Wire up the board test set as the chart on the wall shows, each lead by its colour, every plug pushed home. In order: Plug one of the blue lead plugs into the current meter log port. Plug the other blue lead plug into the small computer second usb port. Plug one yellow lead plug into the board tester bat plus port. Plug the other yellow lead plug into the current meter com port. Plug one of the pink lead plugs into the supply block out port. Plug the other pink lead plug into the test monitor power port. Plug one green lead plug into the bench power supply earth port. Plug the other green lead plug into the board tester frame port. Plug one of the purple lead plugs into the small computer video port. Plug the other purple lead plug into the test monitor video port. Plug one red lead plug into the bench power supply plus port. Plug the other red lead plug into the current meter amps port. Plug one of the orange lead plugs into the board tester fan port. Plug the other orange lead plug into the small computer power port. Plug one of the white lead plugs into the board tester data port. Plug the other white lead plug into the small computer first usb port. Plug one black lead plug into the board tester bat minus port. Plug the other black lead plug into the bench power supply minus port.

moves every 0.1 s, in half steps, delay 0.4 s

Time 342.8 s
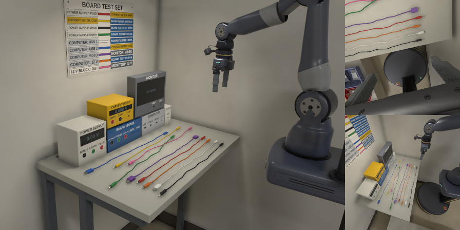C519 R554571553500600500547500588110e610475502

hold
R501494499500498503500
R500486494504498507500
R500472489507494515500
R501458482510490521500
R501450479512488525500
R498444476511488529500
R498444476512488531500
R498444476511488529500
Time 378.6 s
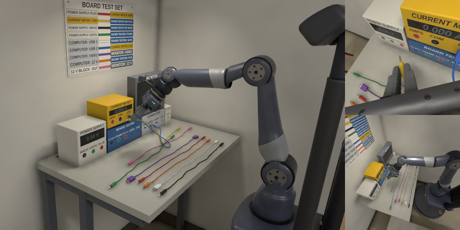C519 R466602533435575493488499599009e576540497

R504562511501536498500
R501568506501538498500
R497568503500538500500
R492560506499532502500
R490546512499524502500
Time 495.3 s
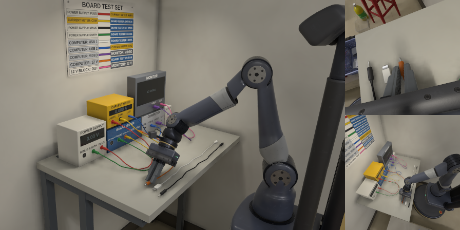C519 R487638477461576448419499559010e573540491

R509404549500528500500
R513416566500530500500
R516440587499530502500
R518464601499528502500
R520484608500528500500
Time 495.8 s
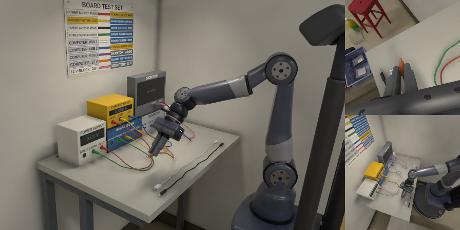C519 R489611486451576458434499575010e592535486

R520496610501528498500
R520500613501526498500
R520502613500526500500
R520502610502526501500
R520500613502526501500
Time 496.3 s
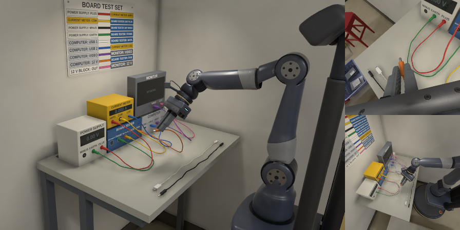C519 R494602512441576472457499590010e598535486

R520502610500526500500
R520500610501526498500
R520500610501526498500
R521500612500526500500
R520500616502526501500
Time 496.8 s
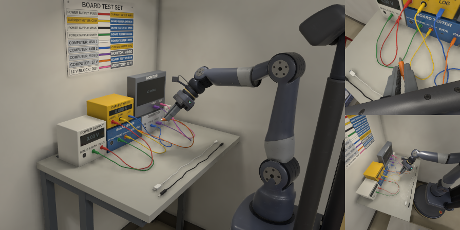C519 R499602540436576486477499597010e595535490

R519500612502526501500
R520500610500526500500
R520500610500526500500
R520502610502526501500
R521508609502528501500
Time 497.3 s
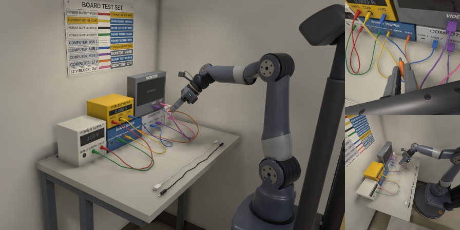C519 R506602574435576503504499600010e589538503

R518526606501532498500
R512550588501534498500
R504578558502532501500
R496594530502528501500
R487592513500522500500
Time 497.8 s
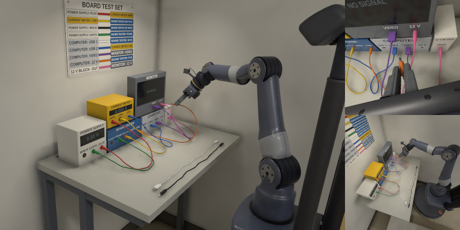C519 R511604601437576518527500596010e586542515

R481572505500516500500
R472552505500510500500
R464530509
R465518510
R470512508
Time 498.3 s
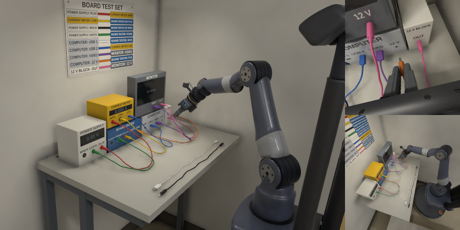C519 R510627613444576534551500586010e579549525

R482504503
R497500500
hold
hold
R492498504500502500500
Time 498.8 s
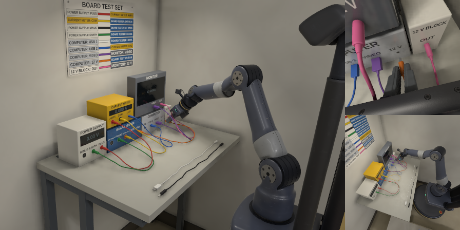C519 R501632616445576535553499585010e574553529

R482498509
R480498512502500501500
R480498512503500503500
R481498513
R478496513
R483496512
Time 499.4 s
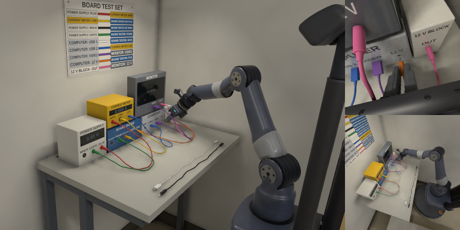C519 R499632617445576535553499585010e572555531

R488498508
R496498505
R503498500502500501500
R504498498
hold
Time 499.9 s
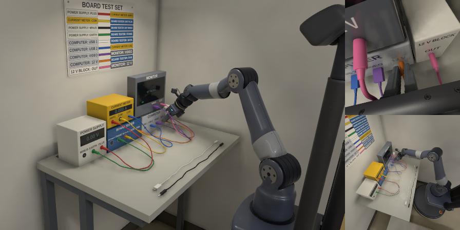C519 R497632618445576535553499585010e571556532

hold
R503498500500500500510
R503498500500500500508
R503498497
R514492493
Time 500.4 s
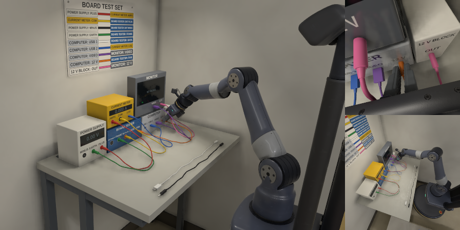C519 R497632618445575535553499585010e571555532

R527482489
R548464483500506500500
R563450474500510500500
R565440469500520500500
R557440469500530500500
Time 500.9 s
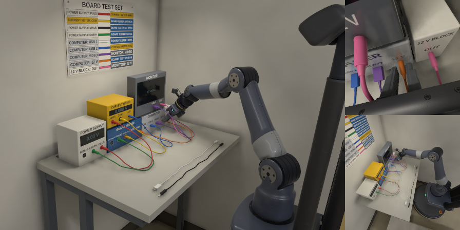C519 R499631618445575535553499585018e573553530

R547442469500536500500
R547442469500538500500
R547446472500538500500
R546454470500538500500
R551458464500538500500
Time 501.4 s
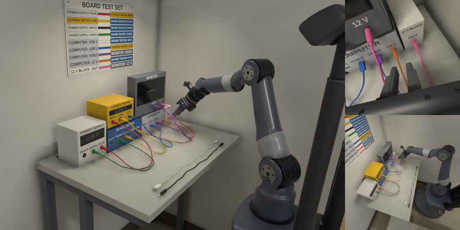C519 R513619611450575543565499576018e582544518

R557462459500538500500
R564474454500540500500
R567488451500540500500
R567496451500538500500
R565500453500538500500
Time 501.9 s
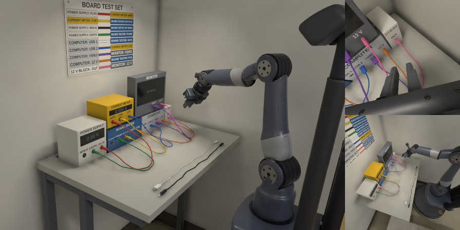C519 R526606602468575558587499549018e590538501

R564504452500538500500
R562510453500540500500
R553526461500540500500
R540542471500538500500
R532556477500538500500
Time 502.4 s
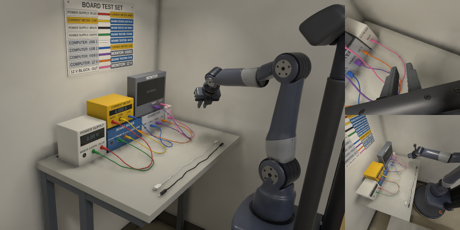C519 R543602589491574566599499515018e599535487

R524564484500538500500
R519572487500538500500
R516576487500538500500
R515568489500534500500
R512558495500526500500
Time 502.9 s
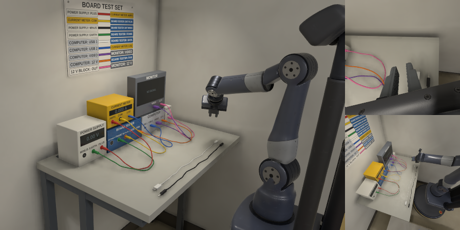C519 R556612579517574565597500475018e599535486

R508546499499514502500
R506540502499506502500
R503524503
R502508501
hold
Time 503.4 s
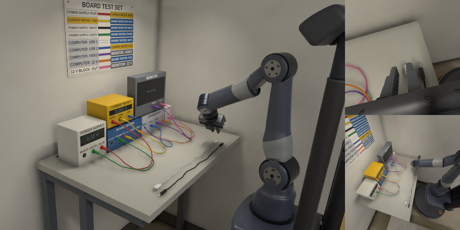C519 R560629577534573559586500450018e590537495

hold
hold
hold
R500500500
hold
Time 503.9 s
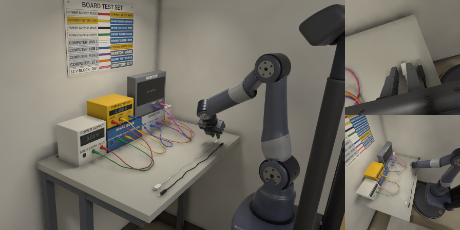C519 R561634577535574557585500447018e587537498

hold
R503514505
R505528509
R504532508
R502528504
R502518501
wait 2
R501500498500502500483
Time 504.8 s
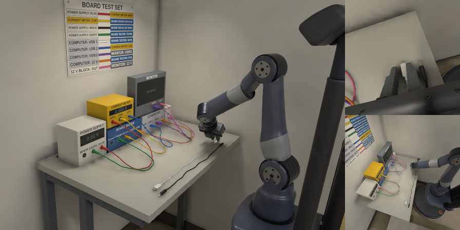C519 R561639579535574557585500447018e584538501

hold
hold
hold
hold
hold
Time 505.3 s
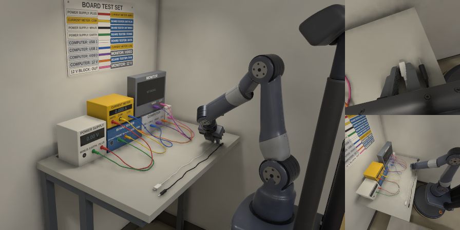C519 R561641579536574557585500447012e583539502

R500482500
R499460502500496500500
R492436501500486500500
R484416497500474500500
R478404498500466500500
R474402497500464500500
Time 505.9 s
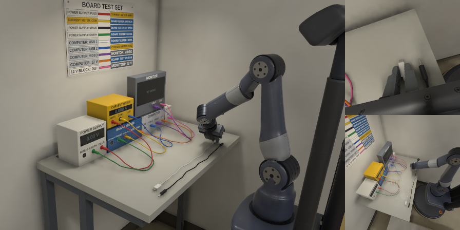C519 R561637579535574557585500448011e585538500

R467412496500462500500
R457422495500462500500
R444438495500462500500
R430454494500462500500
R415472492500462500500
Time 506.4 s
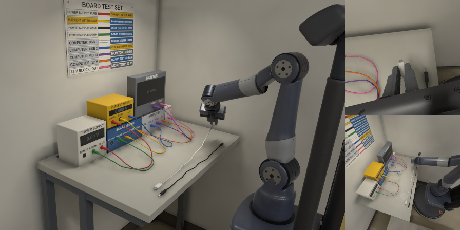C519 R554613578517574565597500476011e600535486

R406488492500462500500
R397496489500462500500
R397500489500462500500
R394500490499460502500
R397500489499462502500
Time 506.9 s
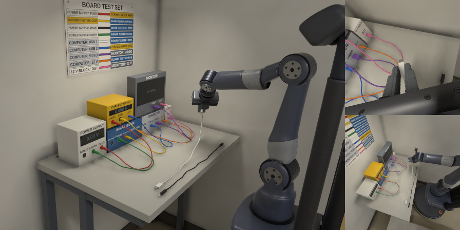C519 R534602576493574567599499511011e600535485

R401504491500462500500
R402508489500462500500
R414520491500462503500
R425534493500462503500
R441556495500462500500
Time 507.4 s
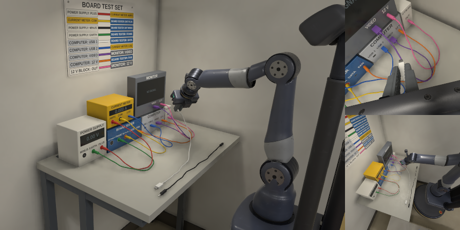C519 R506603573471574560589498545011e590536492

R454576496500462500500
R465586495499462502500
R470584493499466502500
R466566487500476500500
R457544480500488500500
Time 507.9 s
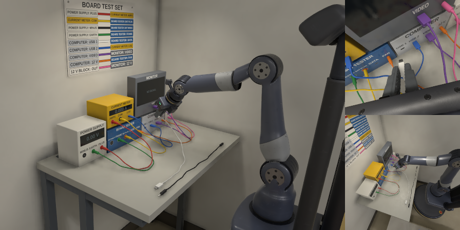C519 R486615572452574546568498574011e579539499

R449524473
R446514474
R452508476
R464508481
R481504489
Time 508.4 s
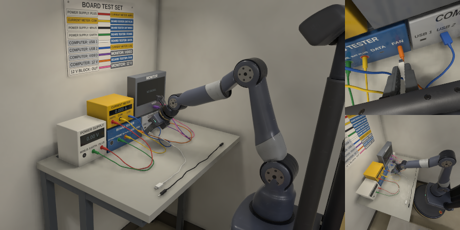C519 R475631567444574536553499585011e569544505

R495498496502498501500
hold
R503498500500500500500
hold
hold
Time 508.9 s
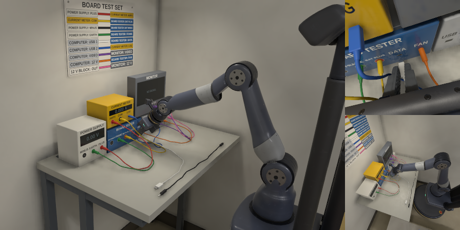C519 R467632563444574536553499585011e563547505

R495498506
R488498511
R484498513
R483498512502500501500
R483496512
R478496513502500504500
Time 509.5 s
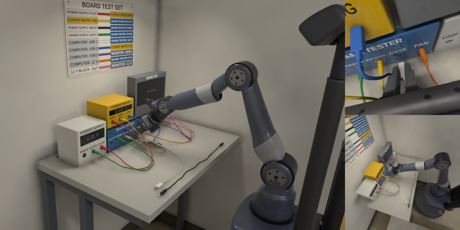C519 R466632564444574536553499585011e563547506

hold
hold
R495498503
R501498498502500504500
R503498497
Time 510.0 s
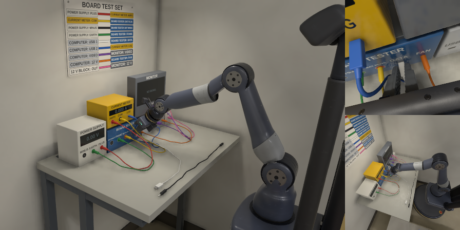C519 R463632566445575536553499585011e560549507

R501498498500500500500
R501498498
hold
hold
R501498498500500500510
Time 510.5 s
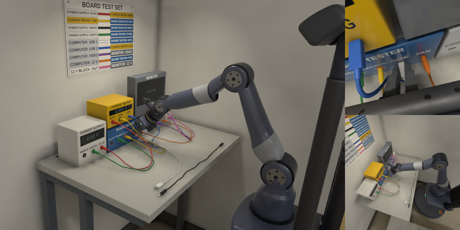C519 R463632566444574536553499585011e561549507

R501498498500500500508
hold
R503498500
R511494499
R524486494
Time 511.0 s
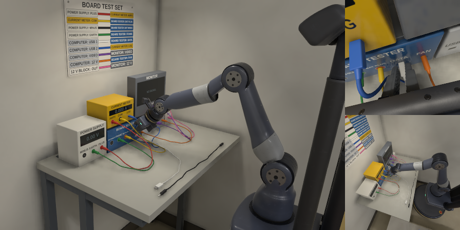C519 R463632566444575536553498585020e561549507

R543470486499498502500
R562452476499494502500
R569436467500484500500
R564428457500472500500
R557426451500466500503
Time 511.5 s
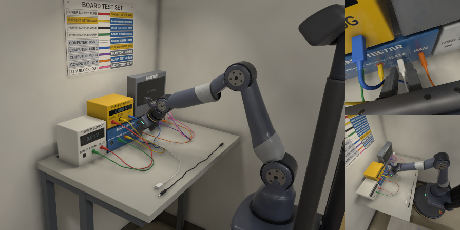C519 R468629564444575536553499585019e565546505

R552428444500462500500
R546440439500462500500
R539450428498462499500
R528466419498464499500
R522478409500462500500
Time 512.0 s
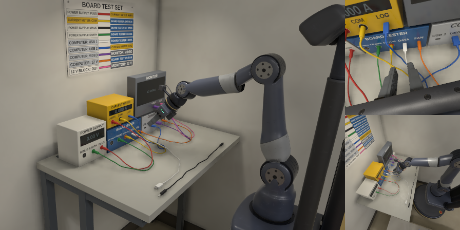C519 R483613554437574523534499594022e583538496

R517488402500462500500
R511496397498462499500
R509498393498462499500
R507500394500462500500
R509500396500462500500
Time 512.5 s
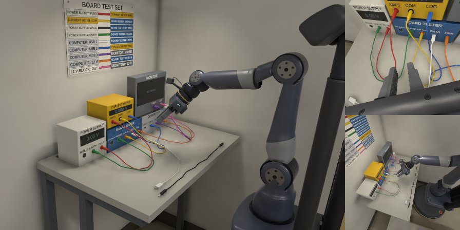C519 R492602529433574498496498600022e599535486

R509500396498464499500
R508508400497464500500
R507518410499462502500
R509534424500462500500
R510554435498462499500
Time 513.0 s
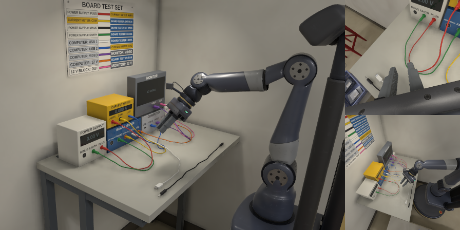C519 R494602500438575476462499592022e604535483

R508574450498464499500
R505588465500464500500
R506588477500466500500
R506576484500474500500
R503556490499484502500
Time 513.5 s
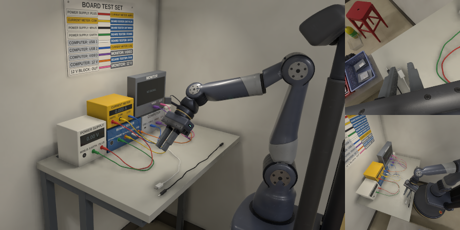C519 R495614480451575455432499573022e598535485

R501542493
R499528494
R500512497
hold
hold
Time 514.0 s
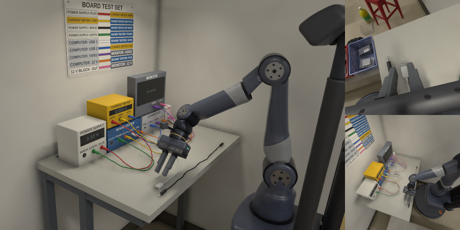C519 R496633475461574446419499558022e583537489

R502512501501498498500
R500528500
R501532498
R501526498
R502516501
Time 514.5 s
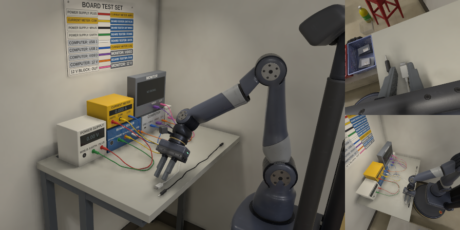C519 R496636475461575446418499558022e581538489

hold
hold
R502500501500500500478
hold
hold
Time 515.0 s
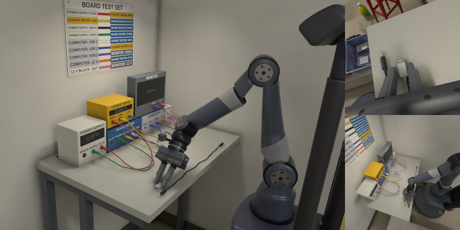C519 R496642475461575446418499557022e577539490

hold
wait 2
R500482500
R500462503500502500500
R499434510500510500500
R500412518500522500500
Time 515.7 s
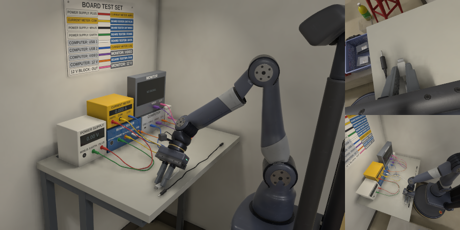C519 R496642475461575446418499557015e577539490

R499400523500528500500
R498396530499530502500
R497404544500532500500
R497414560500534500500
R496438577500536500500
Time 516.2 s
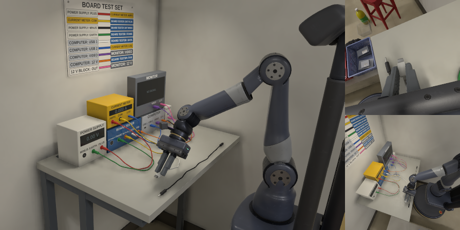C519 R496629477457575449423499564015e587536488

R494458594500536500500
R495478606500534500500
R494494610500532500500
R495500613502532501500
R495500613502532501500
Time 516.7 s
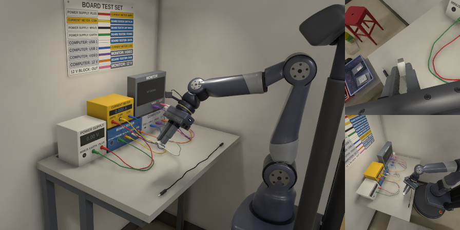C519 R495604493443575467449499586015e603535483

R496500611501532498500
R496500611501532498500
R496500614502532501500
R494500610502532501500
R495500613500532500500
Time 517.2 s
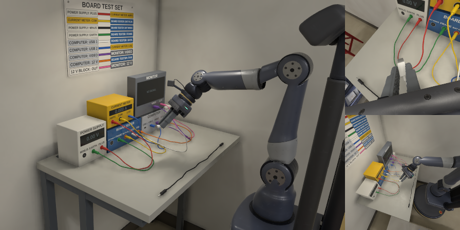C519 R494602520435575483475499597015e599535485

R495502613500532500500
R496506608503534500500
R495516603503536500500
R494538589500536500500
R489562572500536500500
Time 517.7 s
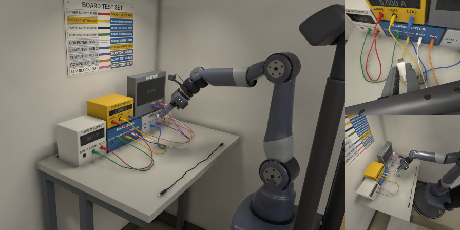C519 R493602554434575505507500600015e590537496

R488582542502532501500
R489594519503530500500
R485584511501524498500
R478560510500516500500
R476538514500508500500
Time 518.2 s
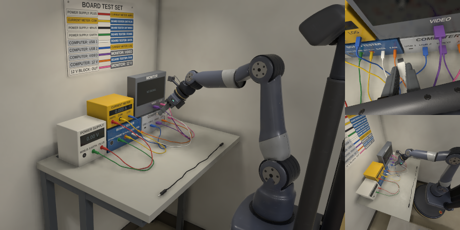C519 R491612578439575526538499592015e581540505

R472524515
R472514518
R477510515
R486504507
R496500502
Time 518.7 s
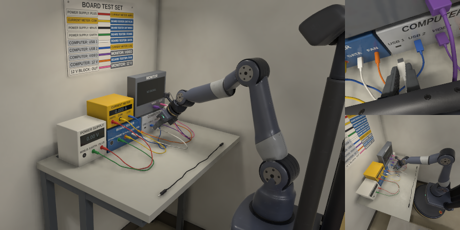C519 R485630582444575536553499585015e571545511

hold
hold
hold
hold
hold
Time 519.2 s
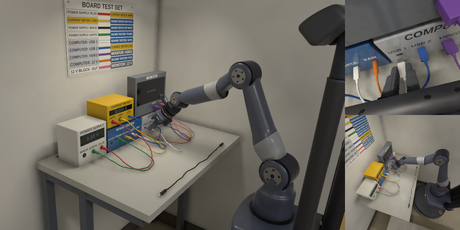C519 R481632585444575536553498585015e568547514

R503498500
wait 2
R501498498
R500498500
R493500505500502503500
R485500508
R481500510
R481498513502500501500
R483500512
R478500513502500504500
R480500512
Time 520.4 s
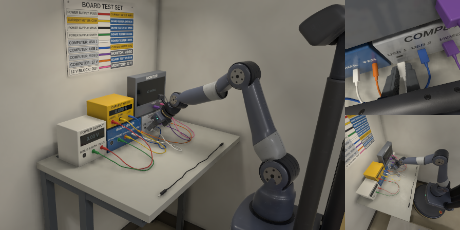C519 R479632586444574537554499584015e566549515

R488500508
R495500503
R503500500502500501500
R504500498500500500500
hold
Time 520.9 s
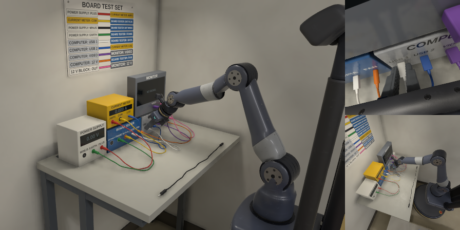C519 R477632587444575536554499584015e565550516

hold
R503500497498500499510
R503500497498500499508
hold
hold
